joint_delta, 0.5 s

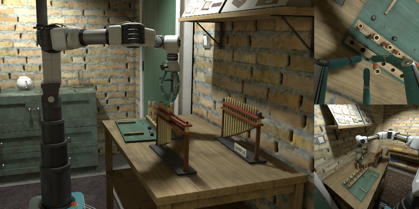R joints 96 36 -99 97 93 -83 -33, 616 -147 997, 0 0 -100, -6 100 0, 26, tips 0 -20 200, 17 9 199, -16 9 199. Torso joints 411. Base. Camera 66 -1854 1333, 26 94 -20, 96 -26 1

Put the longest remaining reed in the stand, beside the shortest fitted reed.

R483429503446488506519499t500500500i500499500m501500500 B500500500
